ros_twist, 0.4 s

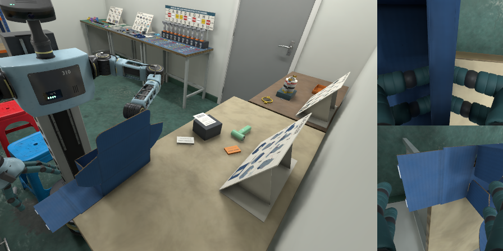R 450 -246 908, 13 41 -90, -10 91 40, 112, tips 18 -66 131, 19 66 131, -19 66 131, -19 -66 131. L 465 130 819, -1 0 -100, -8 100 0, 4, tips 19 10 106, 19 -9 105, -19 -10 105, -19 10 106. Base. Camera 1045 -247 1460, -50 64 -58, 75 65 7

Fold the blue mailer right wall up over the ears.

right_twist: {linear: {x: 0.021, y: -0.146, z: -0.185}, angular: {x: 0.60, y: 0.20, z: -0.11}}
right_gripper: {position: 0.112}
right_thumb: {thumb_x: 0.000, thumb_y: 0.000, thumb_z: 0.000}
right_index: {index_x: 0.000, index_y: 0.000, index_z: 0.000}
right_middle: {middle_x: 0.000, middle_y: 0.000, middle_z: 0.000}
right_ring: {ring_x: 0.000, ring_y: 0.000, ring_z: 0.000}
left_twist: {linear: {x: 0.027, y: -0.002, z: -0.002}, angular: {x: 0.00, y: 0.00, z: -0.13}}
left_gripper: {position: 0.000}
left_thumb: {thumb_x: 0.000, thumb_y: 0.000, thumb_z: 0.000}
left_index: {index_x: 0.000, index_y: 0.000, index_z: 0.000}
left_middle: {middle_x: 0.000, middle_y: 0.000, middle_z: 0.000}
left_ring: {ring_x: 0.000, ring_y: 0.000, ring_z: 0.000}
cmd_vel: {linear: {x: 0.000, y: 0.000}, angular: {z: 0.000}}
